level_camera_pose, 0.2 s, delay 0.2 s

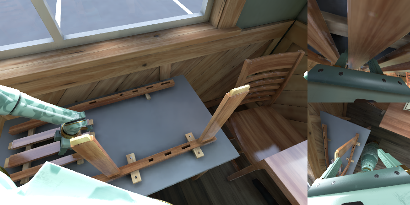R 387 234 207, -24 96 15, 75 28 -60, 110. L -426 670 248, -58 79 -20, 34 1 -94, 54. Base. Head 17 53. Camera 1410, 0 80 60, 100 0 0
R597559302476596515575528440110 L393667312442579480534501406054 B500500500 E500500

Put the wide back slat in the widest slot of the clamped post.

L394662312442579480533501406044
